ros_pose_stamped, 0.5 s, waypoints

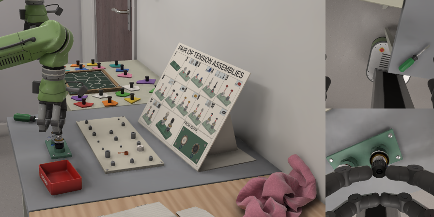R 370 -187 65, -7 3 -100, -32 -95 0, 13, tips 19 -15 130, 18 14 130, -18 7 131, -18 -7 131. L 369 198 201, 0 0 -100, 20 -98 0, 126, tips 18 74 147, 18 -74 147, -18 -74 147, -18 74 147. Base. Camera 261 -1535 587, 28 90 -32, 96 -29 2
right_pose: {position: {x: 0.3700, y: -0.1866, z: 0.0652}, orientation: {x: -0.986, y: 0.161, z: 0.037, w: 0.007}}
right_gripper: {position: 0.0133}
right_thumb: {thumb_x: 0.0186, thumb_y: -0.0149, thumb_z: 0.1305}
right_index: {index_x: 0.0184, index_y: 0.0143, index_z: 0.1299}
right_middle: {middle_x: -0.0184, middle_y: 0.0067, middle_z: 0.1309}
right_ring: {ring_x: -0.0184, ring_y: -0.0072, ring_z: 0.1309}
left_pose: {position: {x: 0.3691, y: 0.1977, z: 0.2012}, orientation: {x: -0.995, y: -0.102, z: 0.002, w: 0.001}}
left_gripper: {position: 0.1261}
left_thumb: {thumb_x: 0.0184, thumb_y: 0.0740, thumb_z: 0.1466}
left_index: {index_x: 0.0184, index_y: -0.0741, index_z: 0.1465}
left_middle: {middle_x: -0.0184, middle_y: -0.0741, middle_z: 0.1465}
left_ring: {ring_x: -0.0184, ring_y: 0.0741, ring_z: 0.1465}
base: {forward: 0.0000, left: 0.0000, turn_left: 0.000}

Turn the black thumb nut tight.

right_pose: {position: {x: 0.3804, y: -0.1757, z: 0.0653}, orientation: {x: -0.827, y: 0.560, z: 0.031, w: 0.021}}
right_gripper: {position: 0.0000}
right_thumb: {thumb_x: 0.0186, thumb_y: -0.0083, thumb_z: 0.1279}
right_index: {index_x: 0.0184, index_y: 0.0056, index_z: 0.1267}
right_middle: {middle_x: -0.0184, middle_y: -0.0008, middle_z: 0.1262}
right_ring: {ring_x: -0.0184, ring_y: 0.0000, ring_z: 0.1261}
left_pose: {position: {x: 0.3692, y: 0.1978, z: 0.2011}, orientation: {x: -0.995, y: -0.102, z: 0.002, w: 0.001}}
base: {forward: -0.0001, left: -0.0001, turn_left: 0.000}
